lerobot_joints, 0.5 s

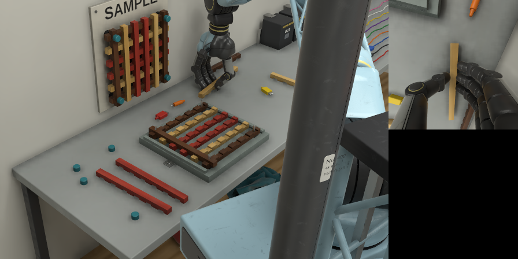R joints 31 67 27 63 -28 55 -32, 895 -251 865, 4 3 -100, 87 48 5, 11, tips 0 -18 176, 30 16 178, 0 16 178, -30 17 178. Torso joints 559. Camera -377 513 1676, 73 -40 -56, -47 -88 2
{"j1.pos": 30.7, "j2.pos": 66.6, "j3.pos": 27.1, "j4.pos": 62.9, "j5.pos": -28.0, "j6.pos": 54.6, "j7.pos": -31.7, "grip.pos": 7, "thumb_x.pos": 0.0, "thumb_y.pos": -18.4, "thumb_z.pos": 175.6, "index_x.pos": 30.3, "index_y.pos": 16.1, "index_z.pos": 177.9, "middle_x.pos": 0.0, "middle_y.pos": 16.3, "middle_z.pos": 178.2, "ring_x.pos": -30.3, "ring_y.pos": 16.8, "ring_z.pos": 177.6, "t1.pos": 559.1}

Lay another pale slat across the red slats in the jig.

{"j1.pos": 30.9, "j2.pos": 63.4, "j3.pos": 27.5, "j4.pos": 63.8, "j5.pos": -26.9, "j6.pos": 56.6, "j7.pos": -31.4, "grip.pos": 0, "thumb_x.pos": 0.0, "thumb_y.pos": -8.8, "thumb_z.pos": 172.1, "index_x.pos": 30.3, "index_y.pos": 10.8, "index_z.pos": 176.1, "middle_x.pos": 0.0, "middle_y.pos": 10.5, "middle_z.pos": 176.3, "ring_x.pos": -30.3, "ring_y.pos": 12.0, "ring_z.pos": 175.9, "t1.pos": 559.2}
